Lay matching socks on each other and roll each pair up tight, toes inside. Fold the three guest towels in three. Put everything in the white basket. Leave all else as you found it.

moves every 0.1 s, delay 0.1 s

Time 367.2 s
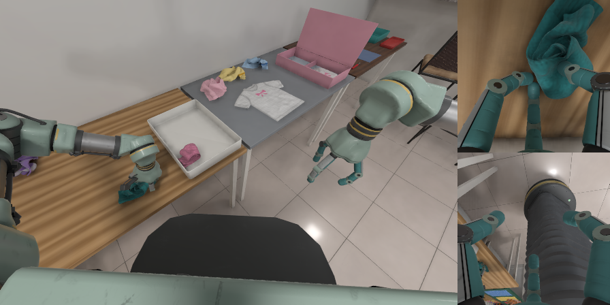C552 R566605316485598490501490400090t500447647i546526646m454526647e631549279 L417655332475597500403475504027t500544646i508496647m491495647e382557304 E503552

L496500499500500502500t500496500
L495500499500500503500t500496500
L495500500500500503500t500496500
L495500499500500504500t500496501
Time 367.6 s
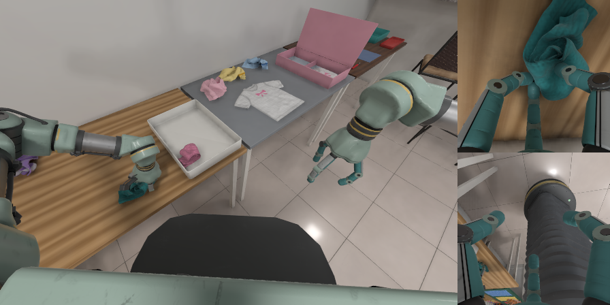C552 R566605316485598490501490400090t500447647i546526646m454526647e631549279 L416655332473596501404473504024t500540646i508496647m491495647e382557305 E503552

L495500500500500504500t500496501
L495500499500500505500t500496500
L495500499501500505500t500495500
L495500499501500505500t500495500
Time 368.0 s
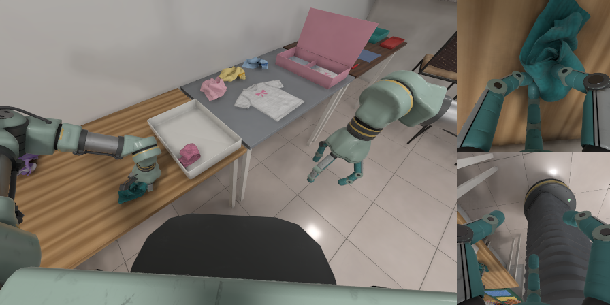C552 R566605316485598490501490400090t500447647i546526646m454526647e631549279 L415655332468595501405468504020t500535647i508495647m491495647e384557306 E503552

L495500500501501505500t500495500
L495500500500500506500t500495500
L496500500500500507500t500495500
L496500499500500508500t500495500
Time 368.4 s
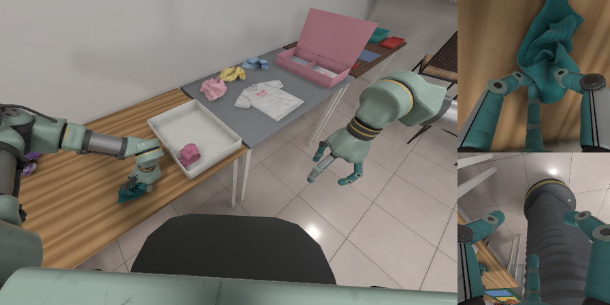C552 R566605316485598490501490400090t500447647i546526646m454526647e631549279 L413655332463593501407463504017t500529646i508495647m491495647e386556308 E503552

L496500499501500509500t500495500
L495500499501500511500t500495500
L496500499501500512500t500495500
L496500499501500514500t500494500
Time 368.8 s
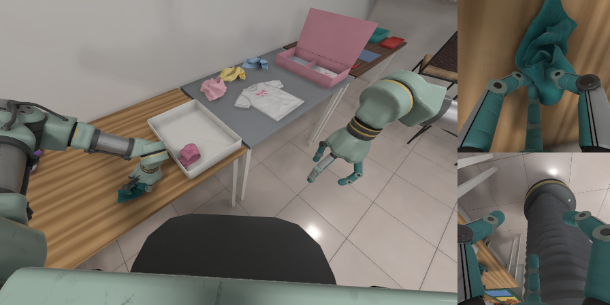C552 R566605316485598490501490400090t500447647i546526646m454526647e630549279 L412655332454589502411454504014t500525647i508495647m491495647e390557311 E503552

L496500499500500515500t500494500
L497500499500500514500t500493500
L497500499500500511500t500493499
L498500499501500507500t500492499
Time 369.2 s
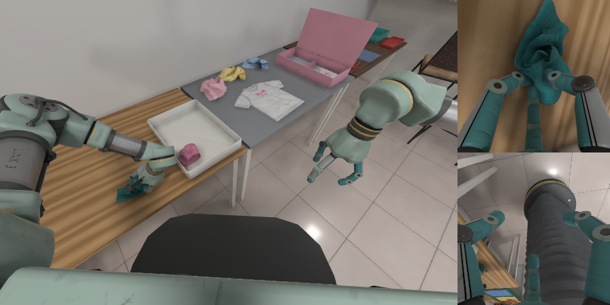C552 R566605316485598490501490400090t500447647i546526646m454526647e631549279 L411655332441581502419441504011t500521648i508495647m492495647e398558316 E503552

Lt500494498i496503498m504503498
Lt500490496i490506495m510506495
Lt500486493i485510491m516510491
Lt500485493i485510490m516510490
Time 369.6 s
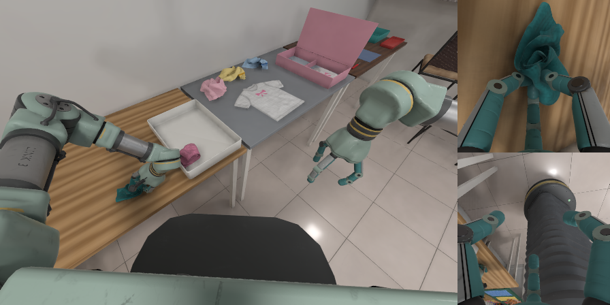C552 R566605316485598490501490400090t500447647i546526646m454526647e630549279 L410655332437577503423436503007t500518648i506495646m493495646e401558317 E503552

hold
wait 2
L498496498500500497500
L498493498500499494500e489491495
L496487498499499490500
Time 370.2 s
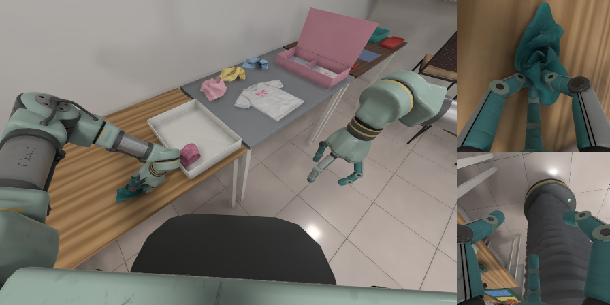C552 R566605316485598490501490400090t500447647i546526646m454526647e630549279 L410655332437578503422437503004t500517647i505496646m494496646e401558317 E503552

L496482499499498487500
L495478499499498484500
L495475500500497482500
L495473500500497483500
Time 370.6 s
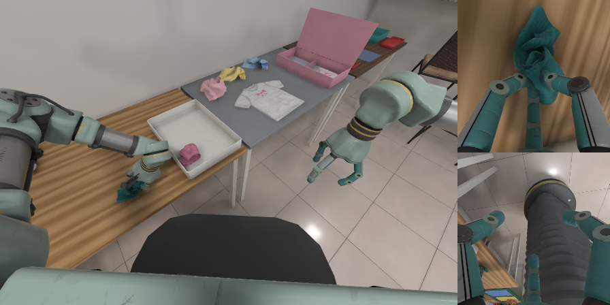C552 R566605316485598490501490400090t500447647i546526646m454526647e631549279 L409650332448586501414448502004t500516647i505496646m494496646e393553313 E503552

L496472501500497484500
L498471502500497488500
L499471502500496491500
L500470503500496493500
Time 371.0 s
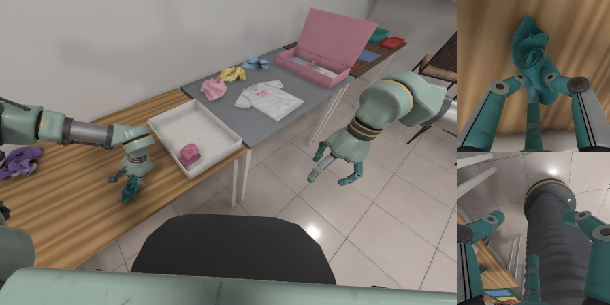C552 R566605316485598490501490400090t500447647i546526646m454526647e631549279 L409642333463593500407463499004t500516647i505496646m494496646e382548304 E503552

L501470504500496494500
L502470505500496495500
L503470506501496495500
L503470507501496495500
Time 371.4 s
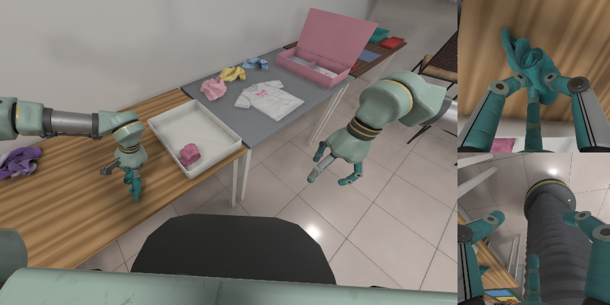C552 R566605316485598490501490400090t500447647i546526646m454526647e631549279 L409634334469595498405469495004t500516647i505496646m494496646e377543300 E503552

L504469508501495495500
L505469509500495495500
L506468511500496495500
L507468511500496495500e503484500
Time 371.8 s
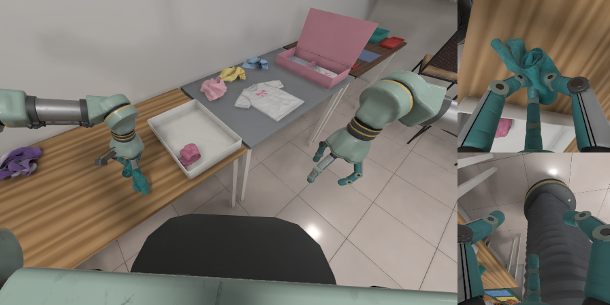C552 R566605316485598490501490400090t500447647i546526646m454526647e631549279 L411625337474597497404474490004t500516647i505496646m494496646e376539298 E503552

L508467512500496495500
L508468512501496495500
L508471511501496496500
L507475509500497496500
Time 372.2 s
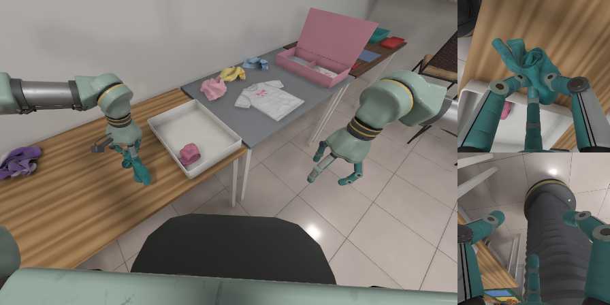C552 R566605316485598490501490400090t500447647i546526646m454526647e631549279 L413615341480598497403479486004t500516647i505496646m494496646e376534297 E503552

L506480507
L504486505500499498500
hold
hold
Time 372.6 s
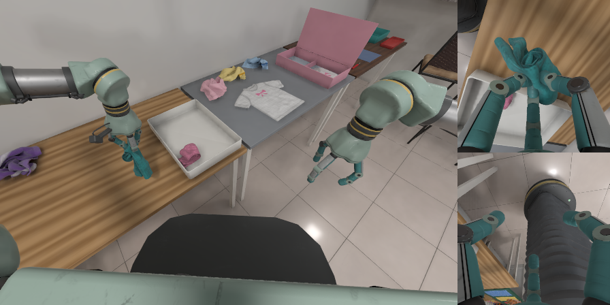C552 R566605316485598490501490400090t500447647i546526646m454526647e631549279 L415609343483598496403482484004t500516647i505496646m494496646e377532297 E503552

hold
hold
B501500500
B506496504
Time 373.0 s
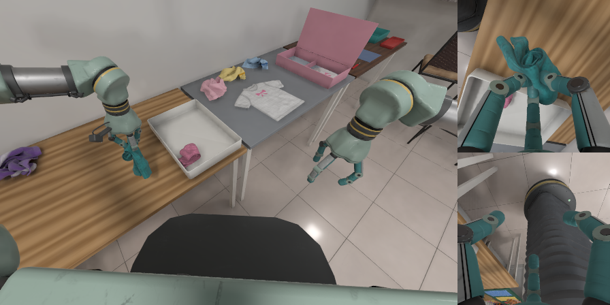C552 R566605316485598490501490400090t500447647i546526646m454526647e631549279 L415609344483598497403482484004t500516647i505496646m494496646e377531297 E503552

B515490510
B526482518
B537475525
B545470531
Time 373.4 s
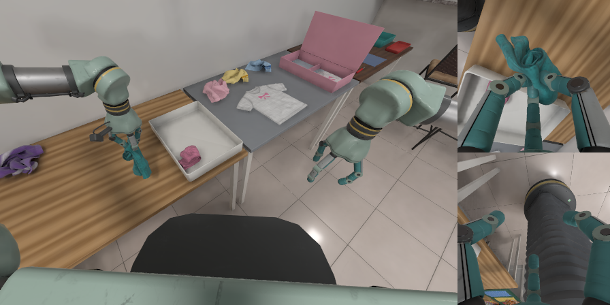C552 R572611318486599491502491400090t500447647i546526646m454526647e637556280 L421615345483599497403483483004t500516647i505496646m495496646e384538299 E503552

B551467534
B553466535
B552466535
B548468533
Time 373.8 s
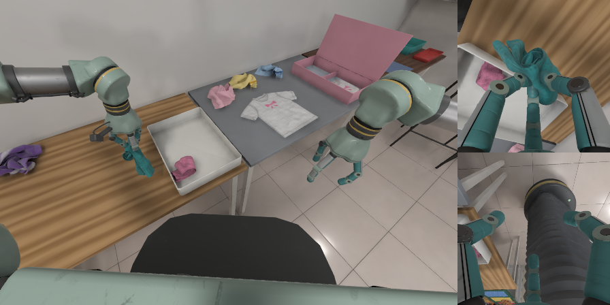C552 R570607319485598490502490401090t500447647i546526646m454526647e633551278 L419611346483598496403482484004t500516647i505496646m495496646e380533298 E503552

B542472529
B534478523
B524484516
B512492509
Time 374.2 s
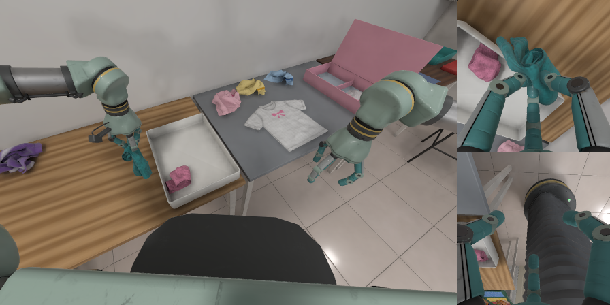C552 R569608316485598490501490401090t500447647i546526646m454526647e633551276 L418611343482598496403482484004t500516647i505496646m495496646e379534295 E503552

hold
hold
hold
hold
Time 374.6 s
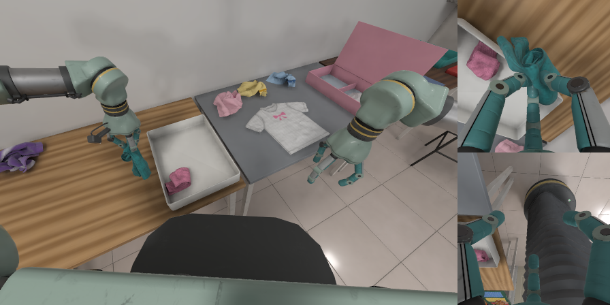C552 R565605313485598491501491400090t500447647i546526646m454526647e630550277 L414609341483598497403483484004t500516647i505496646m495496646e376532295 E503552

hold
hold
hold
hold
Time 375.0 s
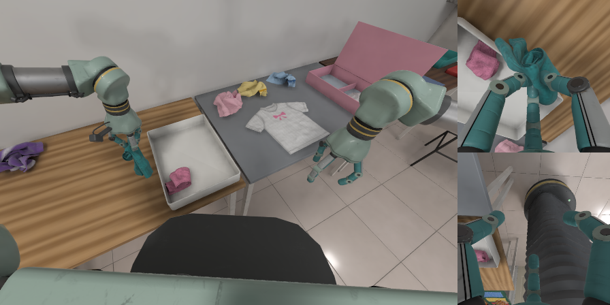C552 R566606315485598490501490400090t500447647i546526646m454526647e630550277 L415610343483598496403482484004t500516647i505496646m495496646e377532296 E503552

hold
hold
hold
hold
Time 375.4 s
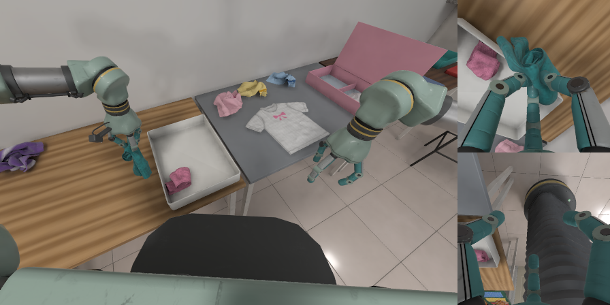C552 R566605314485598490501490400090t500447647i546526646m454526647e630550278 L415609342483598497403482484004t500516647i505496646m495496646e377532296 E503552

hold
hold
hold
hold
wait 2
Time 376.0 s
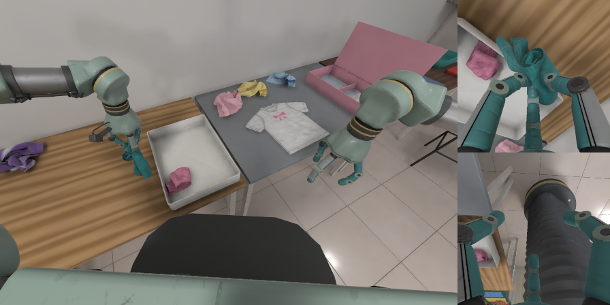C552 R565605314485598490501490400090t500447647i546526646m454526647e630550277 L415609342483598497403482484004t500516647i505496646m495496646e377532296 E503552

L501495501
L503491503
L505485506500499500500
L507482508
L509480511501498500500
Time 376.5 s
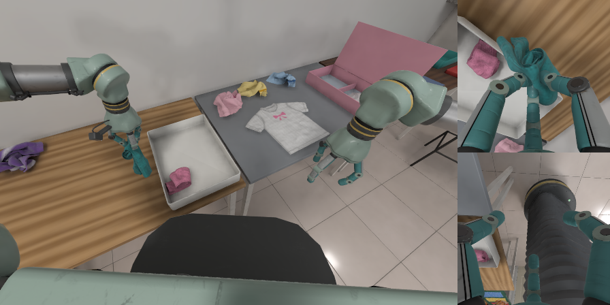C552 R566605315485598490501490400090t500447647i546526646m454526647e630550277 L415608343483598496403482484004t500516647i505496646m495496646e377531297 E503552

L511480512
L513484514501498500500
L514489515
L515495516
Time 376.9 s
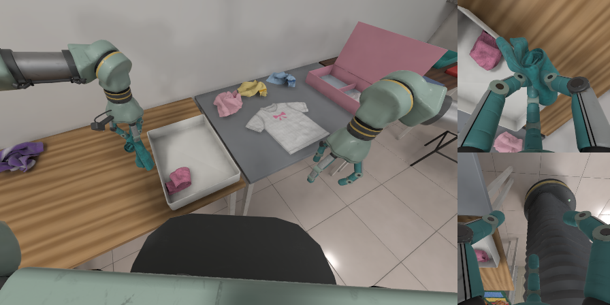C552 R565605315485598490501490400090t500447647i546526646m454526647e630550277 L418602347483598497403483482004t500516647i505496646m495496646e381528299 E503552

L516498518500499501500
L518501520
L520502521500499501500
L521503521500499501500
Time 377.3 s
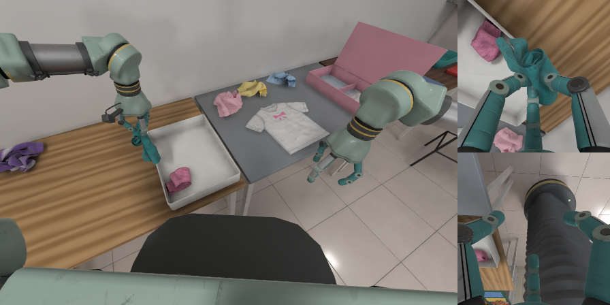C552 R565605315485598490501490400090t500447647i546526646m454526647e630550277 L423601353482598497404482481004t500516647i505496646m495496646e386528304 E503552

L521503521
L521504520
L520505519500500501500
L519506517
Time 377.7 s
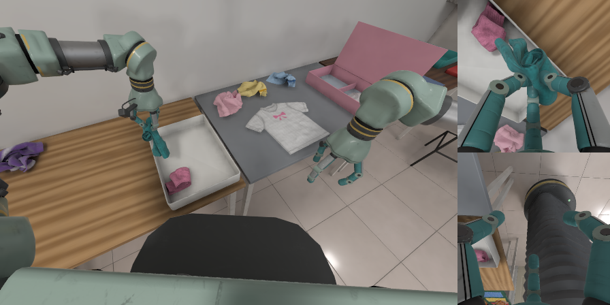C552 R565605314485598490501490400090t500447647i546526646m454526647e630550277 L429603360481598496404481480004t500516647i505496646m495496646e394529310 E503552

L517507515500499501500
L514507512500499501500
L512509509
L510512507500500501500
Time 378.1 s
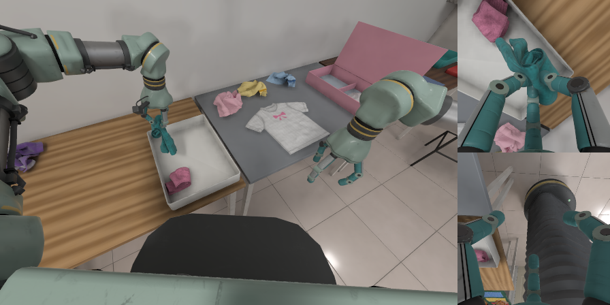C552 R565605314485598490501490400090t500447647i546526646m454526647e630550277 L435605365480598495404480480004t500516647i506496646m495496646e402530315 E503552

L508516505501500501500
L507521504501500502500
L505525503
L505528503500500501500
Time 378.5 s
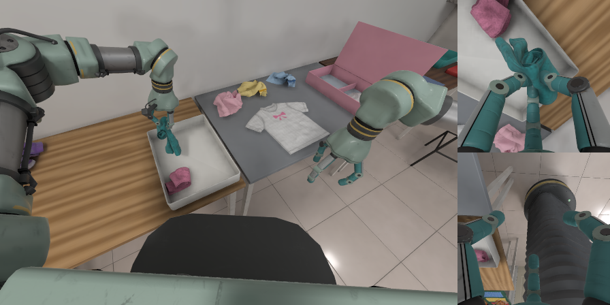C552 R565605314485598490501490400090t500447647i546526646m454526647e630550277 L438610367479598495405478479004t500516647i506496646m495496646e406533318 E503552

L505529502500500501500
L506529503500500501500
L507528503500500501500
L508525504500500500500
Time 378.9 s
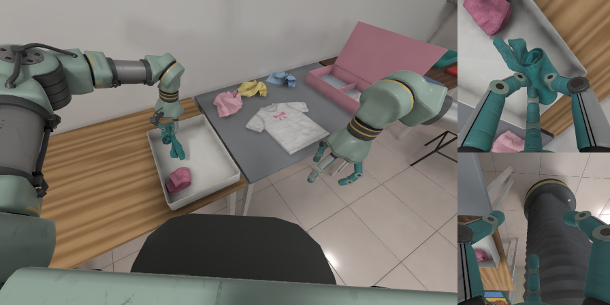C552 R565605314485598490501490400090t500447647i546526646m454526647e630550277 L439619369477597495405477479004t500516647i506496646m495496646e409539320 E503552

L509522505500499499500
L511520506501499497500
L513518508501498496500
L515517509501498495500
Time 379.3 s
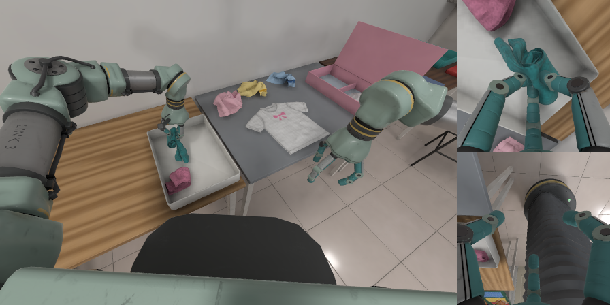C552 R565605314485598490501490400090t500447647i546526646m454526647e630550277 L442626370478597495405477479004t500516647i506496646m495496646e413545322 E503552

L517516511501498495500
L518516511502499495500
L518515512502499495500
L517514511502498493500
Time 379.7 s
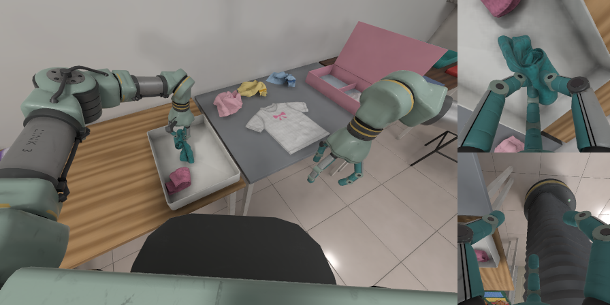C552 R565605314485598490501490400090t500447647i546526646m454526647e630550277 L448632374483598496404482477004t500516647i506496646m495496646e417550323 E503552

L517513512503497491500
L516512511503497489500
L516512512504497487500
L515511511504497487500
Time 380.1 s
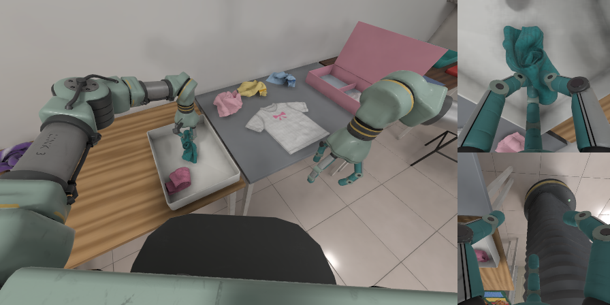C552 R565605314485598490501490400090t500447647i546526646m454526647e630550277 L453637378491600498404491474004t500516647i506496646m495496646e420555324 E503552

L514509511504497488500
L513507509503498490500
L510505507502498492500
L507503504502499494500
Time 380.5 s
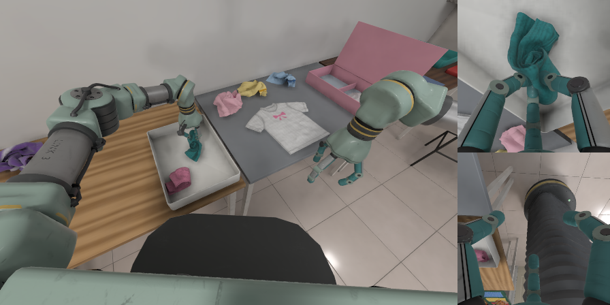C552 R565605314485598490501490400090t500447647i546526646m454526647e630550277 L458640382504600501404504471004t500516647i506496646m495496646e420560323 E503552

hold
hold
hold
L499498498500500500500
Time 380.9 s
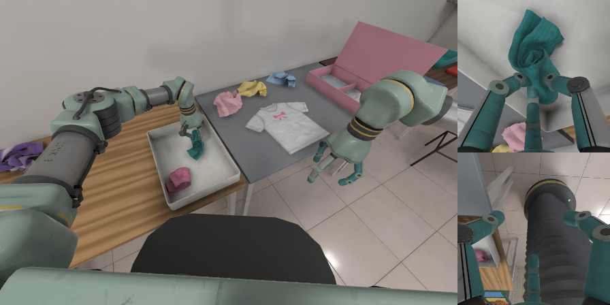C552 R565605314485598490501490400090t500447647i546526646m454526647e630550277 L460641383509600503405509471004t500515647i506496646m495496646e420562323 E503552

hold
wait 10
L499499499501499498500
L499500499501499496500
L498500498503498493500
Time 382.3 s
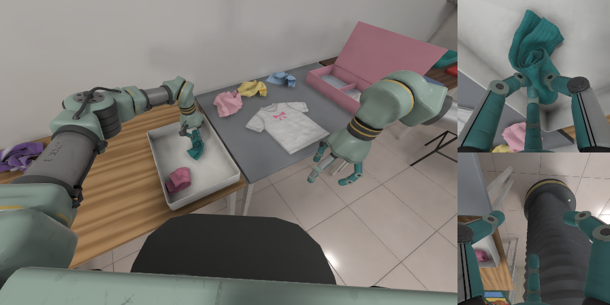C552 R565605314485598490501490400090t500447647i546526646m454526647e630550277 L461641383509600503405509471004t500515647i506496646m495496646e420562323 E503552

L497501497503497490500
L496501497504496488500
L496502497505495486500
L496502496505495485500
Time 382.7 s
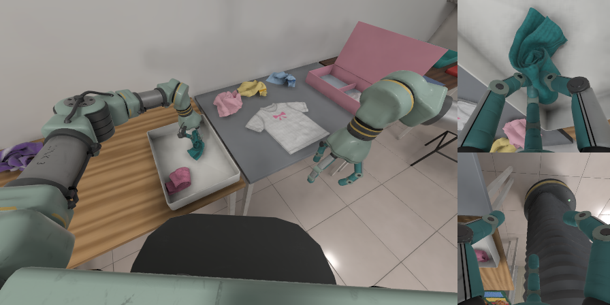C552 R565605314485598490501490400090t500447647i546526646m454526647e630550277 L460642383517598506407518468004t500515647i506496646m495496646e414564321 E503552

L496502496506495485500
L495502495506495485500
L495502496506494485500
L494502495506493486500
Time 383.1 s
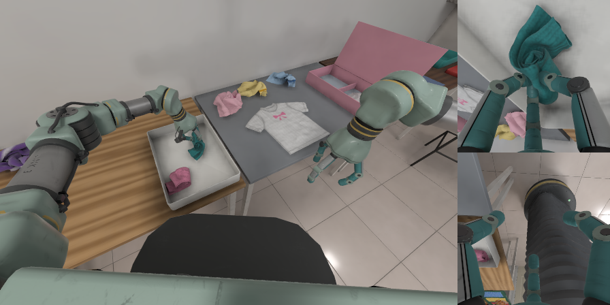C552 R565605314485598490501490400090t500447647i546526646m454526647e630550277 L460643383531594513413534465004t500515647i506496646m495495646e405569317 E503552

L494502494506493486500
L493502493507492487500
L492502492507492487500i485509490
L491502492507491487500
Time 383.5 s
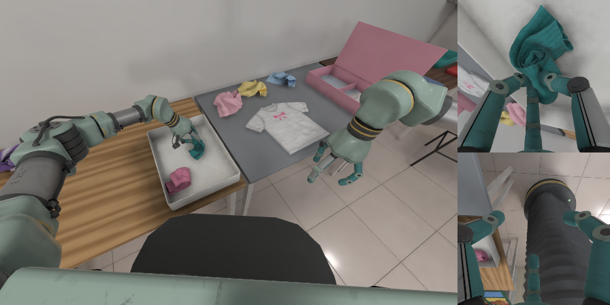C552 R565605314485598490501490400090t500447647i546526646m454526647e630550277 L459644382543588521421548462004t500515647i506496646m495495646e397574311 E503552

L491502492507492487500
L492502492506492488500
L493503492505493490500
L493502492504494493500
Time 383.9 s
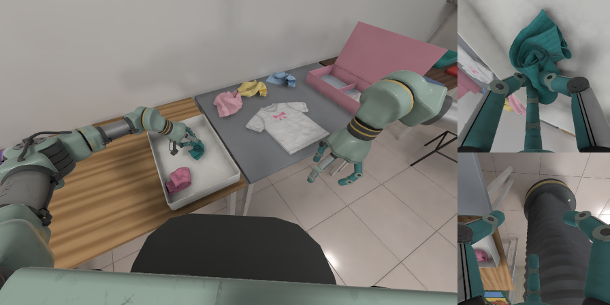C552 R565605314485598490501490400090t500447647i546526646m454526647e630550277 L456645380552579532432561459004t500515646i506496646m495495646e389579303 E503552

L494502492503495495500
L493502492503496496500e491503490
L494502492503496496500
L493502492502496497500
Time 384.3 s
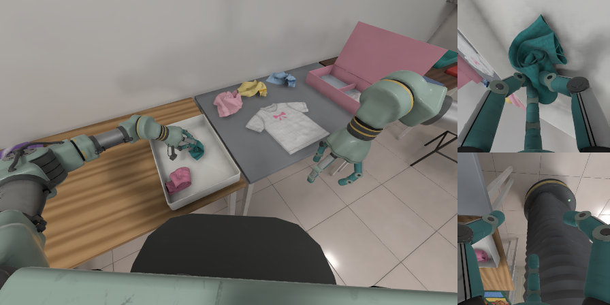C552 R566605314485598490501490400090t500447647i546526646m454526647e630550277 L455646378555574538439567458004t500515646i506496646m495495646e385582299 E503552

L494502492502496497500
L494502492502496497500
L494502493502496498500
L496501494502497498500
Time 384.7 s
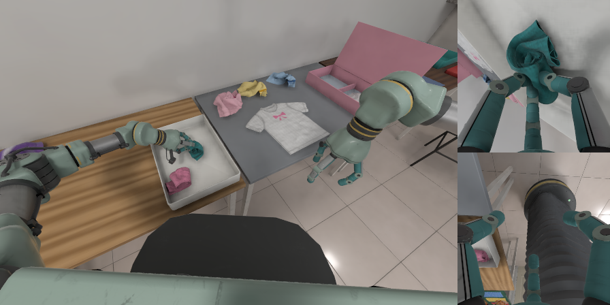C552 R565606314485598490501490400090t500447647i546526646m454526647e630550277 L452647376556572542443570457004t500515646i506496646m495495646e382583295 E503552

L497501495
L498500496501498499500
hold
hold
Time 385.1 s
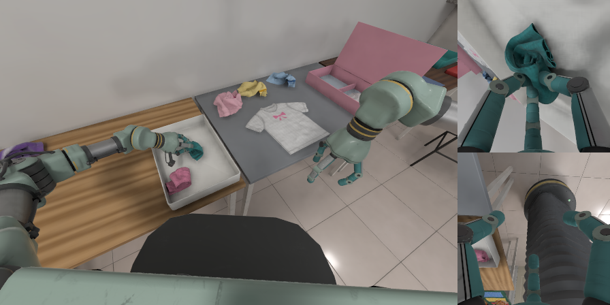C552 R566606315485598490501490400090t500447647i546526646m454526647e630550277 L451648375556570545445571456004t500515646i506496646m495495646e380584293 E503552

hold
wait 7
L499499497498501502500
L497500496496501505500
L495501495493501508500
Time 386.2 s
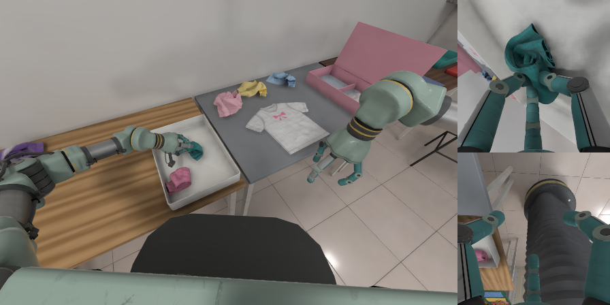C552 R565606315485598490501490400090t500447647i546526646m454526647e630550277 L451648375555570545446571456004t500515646i506496646m495495646e380584293 E503552

L494502494491500511500
L495503494489500514500
L497502496488501516500
L498501498486502518500
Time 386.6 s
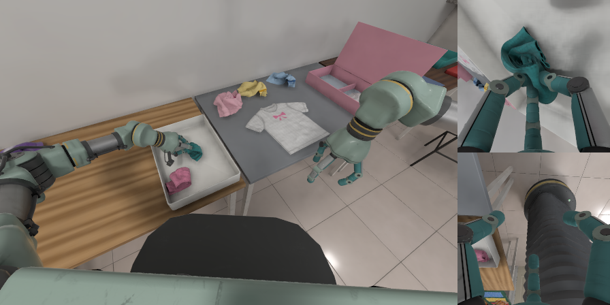C552 R566606315485598490501490400090t500447647i546526646m454526647e630550277 L449649373548579538439562451004t500515646i506496646m495495646e381580296 E503552

L499500499486502519500
L499500499485502519500
L499500499485502520500
L499500499485502520500
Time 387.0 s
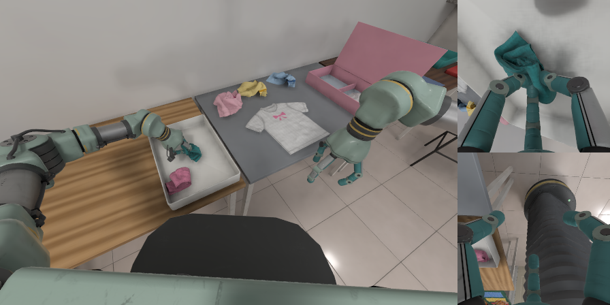C552 R566606315485598490501490400090t500447647i546526646m454526647e630550277 L448650373533591525428541445004t500515647i506496646m495495646e388575304 E503552

L499500499486502520500
L498500499486502520500
L497500499486503519500
L495500500487503518500
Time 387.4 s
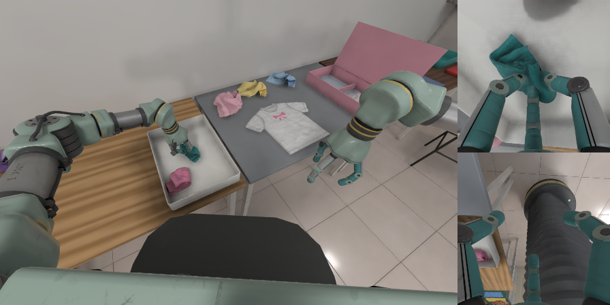C552 R565606314485598490501490400090t500447647i546526646m454526647e630550277 L447651372514599510420517442004t500516647i506496646m495496646e398569313 E503552

L494500499489502516500
L492500499491502513500
L490499498494502510500
L488499498495502508500
